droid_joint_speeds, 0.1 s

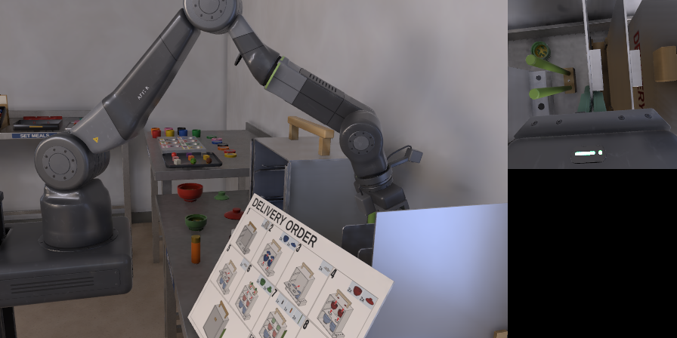R joints 22 51 68 13 40 150, 674 -278 967, 40 0 -91, -1 -100 0, 4. Torso joints 508. Base. Camera 167 -1004 1306, 27 93 -24, 96 -28 3

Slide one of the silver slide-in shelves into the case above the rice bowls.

[0.00, -0.17, -0.06, -0.05, 0.22, 0.07, 1.00, 0.000, 0.000, 0.000, 0.00]
